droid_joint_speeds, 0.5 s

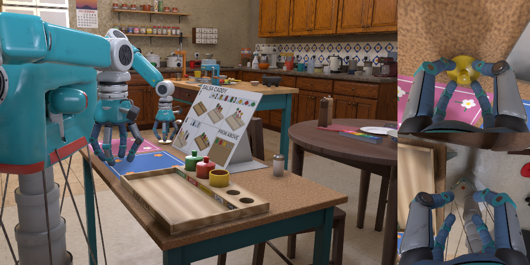R joints 93 77 -77 131 -77 83 73, 349 -247 960, 1 1 -100, -100 0 -1, 43, tips 0 -28 123, 28 0 123, 0 28 123, -29 0 123. L joints 38 115 -74 113 -78 48 13, 263 579 809, -1 0 -100, 99 11 -1, 37, tips 0 26 123, 25 0 123, 0 -25 123, -26 0 123. Torso joints 383. Base. Camera 631 -985 1183, -14 97 -21, 99 14 1

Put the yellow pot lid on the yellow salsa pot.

[0.00, 0.00, 0.00, 0.00, 0.00, 0.00, 0.00, 0.66, 0.000, 0.000, 0.000, 0.000, 0.000, 0.000, 0.000, 0.000, 0.000, 0.000, 0.000, 0.000, 0.00, 0.00, 0.00, 0.00, 0.00, 0.00, 0.00, 0.85, 0.000, -0.019, -0.001, -0.019, 0.000, 0.000, 0.000, 0.022, -0.001, 0.022, 0.000, 0.000, 0.000, 0.000, 0.000, 0.000]
